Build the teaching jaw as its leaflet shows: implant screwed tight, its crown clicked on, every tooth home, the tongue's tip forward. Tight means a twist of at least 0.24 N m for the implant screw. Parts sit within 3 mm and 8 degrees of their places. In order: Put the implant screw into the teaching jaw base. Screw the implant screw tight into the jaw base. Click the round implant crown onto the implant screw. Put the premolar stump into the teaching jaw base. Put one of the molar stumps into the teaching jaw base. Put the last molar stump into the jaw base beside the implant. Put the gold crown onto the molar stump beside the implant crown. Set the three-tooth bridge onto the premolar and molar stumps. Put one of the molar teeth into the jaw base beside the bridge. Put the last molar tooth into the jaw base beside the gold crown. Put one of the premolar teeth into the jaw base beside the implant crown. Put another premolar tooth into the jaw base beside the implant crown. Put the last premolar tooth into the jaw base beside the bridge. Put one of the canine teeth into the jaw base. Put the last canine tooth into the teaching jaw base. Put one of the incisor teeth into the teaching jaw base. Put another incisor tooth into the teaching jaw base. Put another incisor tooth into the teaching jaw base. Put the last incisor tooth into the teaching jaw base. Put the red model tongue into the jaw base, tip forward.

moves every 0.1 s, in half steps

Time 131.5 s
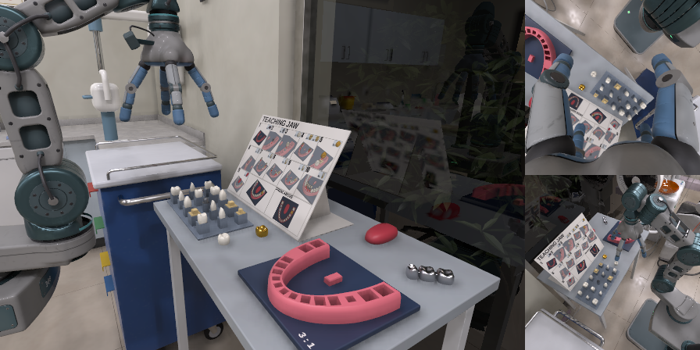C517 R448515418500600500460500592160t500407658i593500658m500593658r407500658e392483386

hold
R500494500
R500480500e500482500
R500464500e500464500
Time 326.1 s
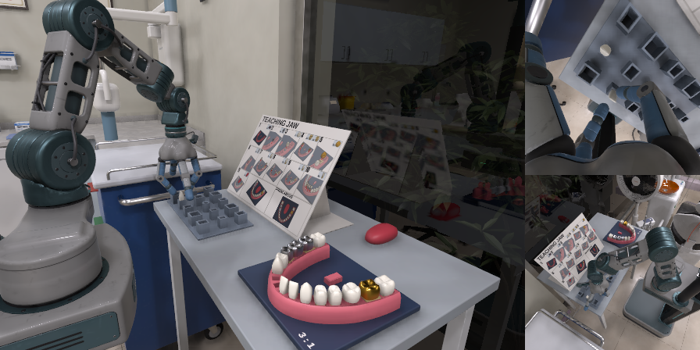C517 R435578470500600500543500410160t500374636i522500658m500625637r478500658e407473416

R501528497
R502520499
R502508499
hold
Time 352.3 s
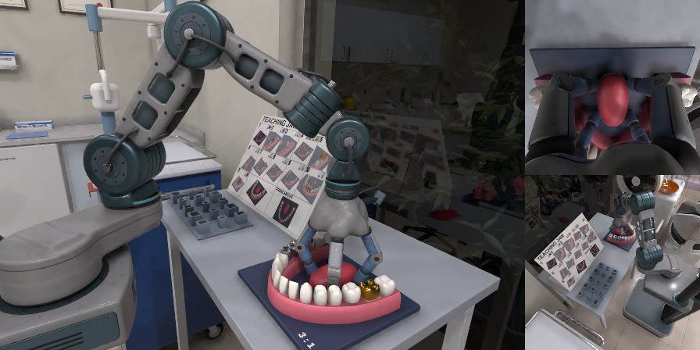C517 R532587376500600500471500404066t500458657i543500657m500543658r458500657e472482386

Ri468501487m502467486r530501488
Ri468501487m502467486r530501488
Rt500517495i472501490m502472489r526501491
Rt500507498i488500497m501488497r511500497
Rt500499500i501500500m500501500r499500500
Rt500497500i503500500m500503500r497500500
Rt500496500i504500500m500504500r496500500
Rt500494500i506500500m500506500r493500500
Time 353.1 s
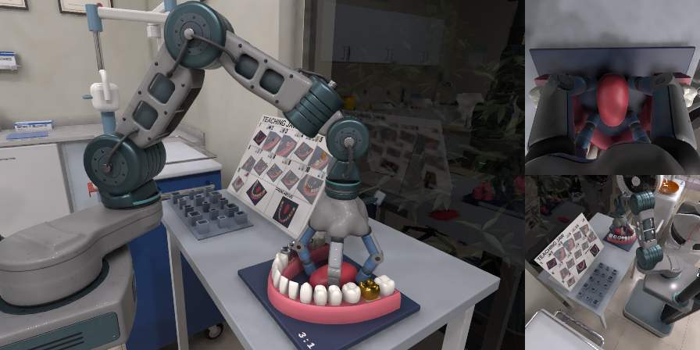C517 R532587376500600500471500404074t500454657i547500658m500547658r454500657e472482386

Rt500494500
Rt500497500i503500500m500503500r496500500
Ri501500500m500501500r499500500
R500486500t500501500
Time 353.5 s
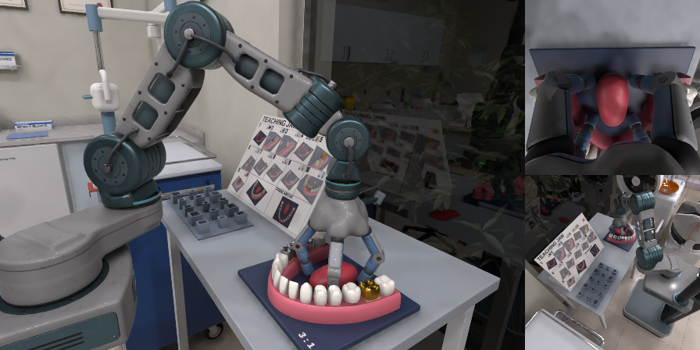C517 R532586376500600500471500404082t500449657i550500658m500550658r450500657e472482386

R500470500
R499450498
R501434497
R499430487
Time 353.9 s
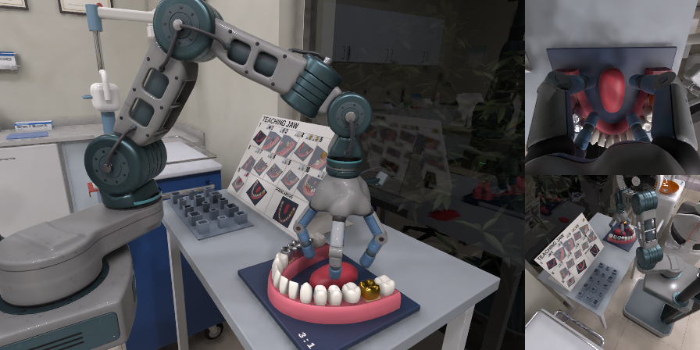C517 R532575376500600500471500404081t500450657i550500658m500550658r450500657e468479386

R497432471
R496438449
R492440431
R491448424
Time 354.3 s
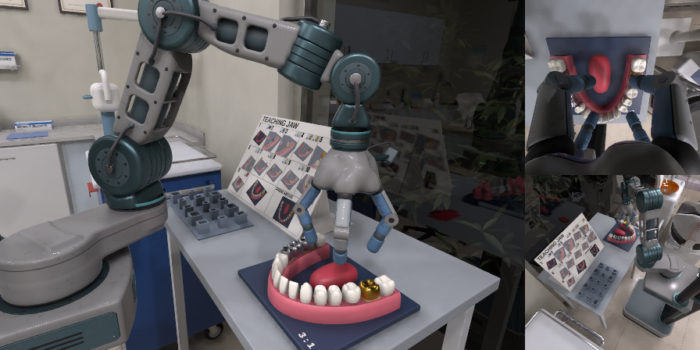C517 R530562364501600500471500404081t500450657i550500658m500550658r450500657e464476383

R494454430
R495466447
R497478463
R498488480
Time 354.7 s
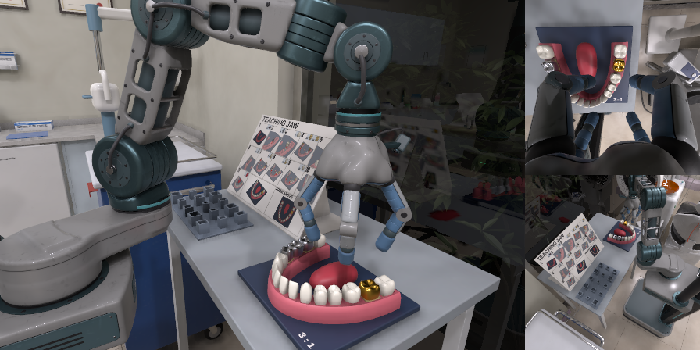C517 R529555354500600500471500404081t500450657i550500658m500550658r450500657e463474379

hold
hold
R500500500
hold
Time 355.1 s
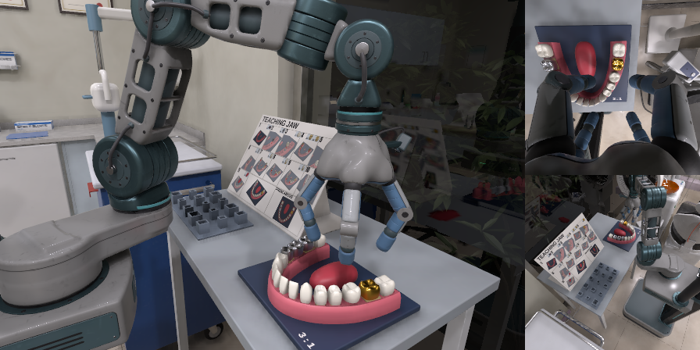C517 R529555354500600500471500404081t500450657i550500658m500550658r450500657e463474379

hold
hold
hold
hold
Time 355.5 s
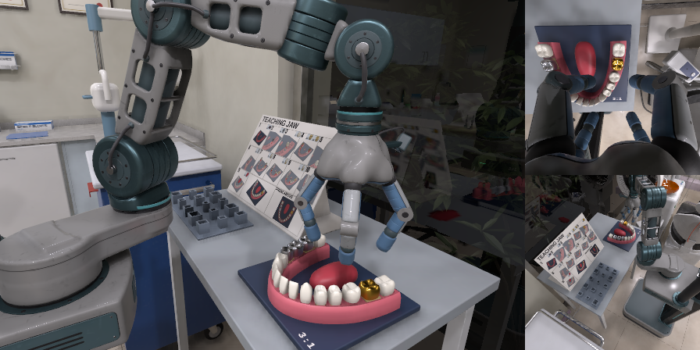C517 R529555354500600500471500404081t500450657i550500658m500550658r450500657e463474379

done
